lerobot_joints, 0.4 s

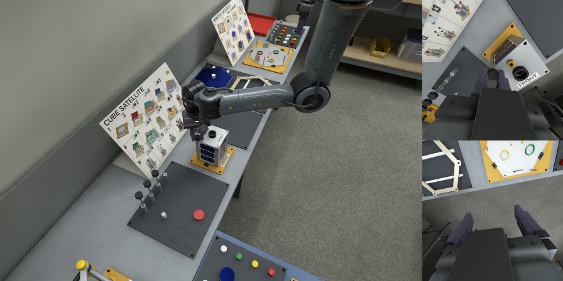R joints -18 103 -44 129 -29 -22 112, 170 -440 278, 0 0 -100, 0 -100 0, 94. L joints -5 2 24 90 -47 -84 -33, 366 356 150, 0 0 -100, -83 -56 0, 23. Torso joints 769. Base. Camera 55 901 862, 27 -59 -76, -91 -42 0
{"right_j1.pos": -17.6, "right_j2.pos": 102.5, "right_j3.pos": -44.3, "right_j4.pos": 128.9, "right_j5.pos": -29.4, "right_j6.pos": -22.5, "right_j7.pos": 112.1, "right_grip.pos": 100, "left_j1.pos": -5.0, "left_j2.pos": 2.3, "left_j3.pos": 23.5, "left_j4.pos": 89.9, "left_j5.pos": -47.0, "left_j6.pos": -84.5, "left_j7.pos": -32.5, "left_grip.pos": 25, "t1.pos": 768.8, "forward.pos": 0.0, "left.pos": 0.0, "turn_left.pos": 0.0}

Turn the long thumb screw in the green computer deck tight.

{"right_j1.pos": -17.6, "right_j2.pos": 102.5, "right_j3.pos": -44.4, "right_j4.pos": 128.8, "right_j5.pos": -29.3, "right_j6.pos": -22.5, "right_j7.pos": 112.1, "right_grip.pos": 100, "left_j1.pos": -2.5, "left_j2.pos": 9.8, "left_j3.pos": 19.1, "left_j4.pos": 85.3, "left_j5.pos": -69.3, "left_j6.pos": -79.3, "left_j7.pos": -53.4, "left_grip.pos": 0, "t1.pos": 769.1, "forward.pos": 0.0, "left.pos": -0.2, "turn_left.pos": 0.0}
